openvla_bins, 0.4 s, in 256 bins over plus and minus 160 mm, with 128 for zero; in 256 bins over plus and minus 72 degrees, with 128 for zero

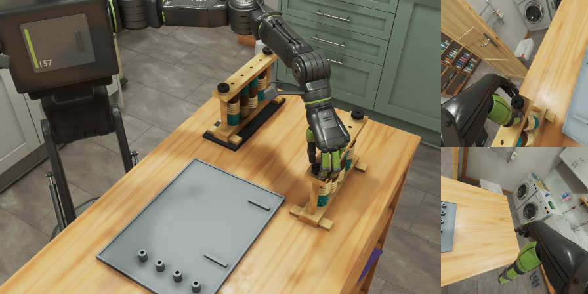R -427 51 858, 2 75 66, 34 62 -71, 96, tips 15 -12 123, 21 106 124, 4 106 125, -13 107 122, -28 104 102. L 222 43 1087, 3 75 66, -35 -61 71, 40, tips 15 -19 125, 24 -73 126, 6 -74 126, -10 -42 57, -22 -42 52. Base. Camera 938, -2 -75 -66

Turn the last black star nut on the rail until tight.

128 128 128 128 128 128 255 128 128 128 128 128 128 128 128 128 128 128 128 128 128 128 128 129 128 126 81 87 117 128 126 128 128 128 128 128 129 127 128 128 130 129 130 131 128 128 128
